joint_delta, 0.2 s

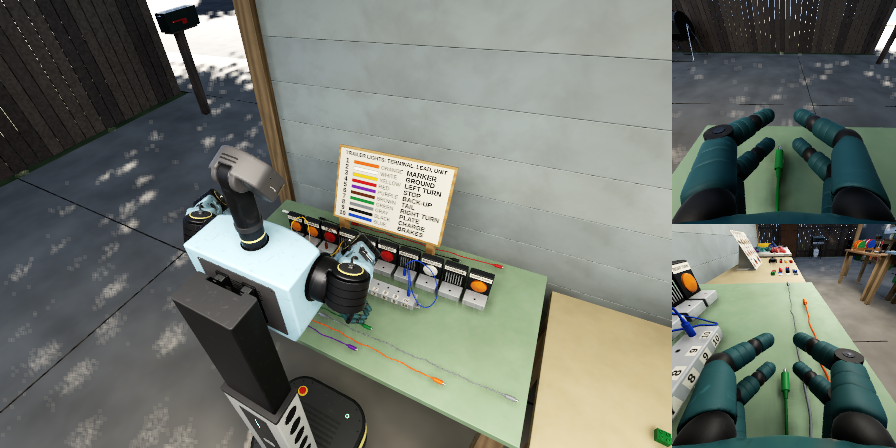R joints 64 -14 -141 69 -92 114 99, 281 -160 78, -1 -95 -30, -100 1 0, 19, tips 19 -18 131, 19 17 131, -19 18 131, -19 -18 131. L joints 68 46 -140 98 -139 105 87, 284 488 78, -1 95 -30, 100 1 0, 19, tips 19 18 131, 19 -18 131, -19 -18 131, -19 18 131. Torso joints 821. Base. Camera -353 -510 1154, 62 42 -66, 49 -87 -9

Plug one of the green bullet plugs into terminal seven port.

R406493505380417493451501t500500500i500500500m500499500r500500500 L431452512409505454515499t500499500i500500500m500501500r500500500 T499 B500500500
